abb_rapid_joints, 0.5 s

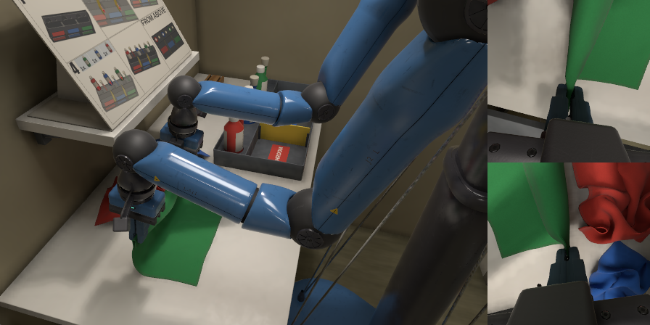R joints -23 17 87 -3 -97 -67, 533 -37 117, 14 0 -99, 99 -1 14, 4. L joints -4 11 95 -1 -98 -87, 534 190 117, 14 0 -99, -99 1 -14, 8. Torso joints 767. Base. Camera 213 625 704, 17 -77 -62, -97 -24 3
T_ROB_R: MoveAbsJ [-23.0,17.1,87.2,-3.2,-97.0,-67.1], vmax, fine, tool0;
T_ROB_R: g_MoveTo 3.6;
T_ROB_L: MoveAbsJ [-3.6,11.4,95.1,-0.6,-98.4,-87.1], vmax, fine, tool0;
T_ROB_L: g_MoveTo 8.1;
Set_torso [767.1];
Set_base [0.0,0.0,0.0];

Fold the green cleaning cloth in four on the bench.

T_ROB_R: MoveAbsJ [-23.4,15.4,88.3,-3.2,-96.7,-66.7], vmax, fine, tool0;
T_ROB_R: g_MoveTo 0.0;
T_ROB_L: MoveAbsJ [-3.7,9.8,96.2,-0.7,-97.9,-87.0], vmax, fine, tool0;
T_ROB_L: g_MoveTo 4.6;
Set_base [0.1,0.1,0.0];
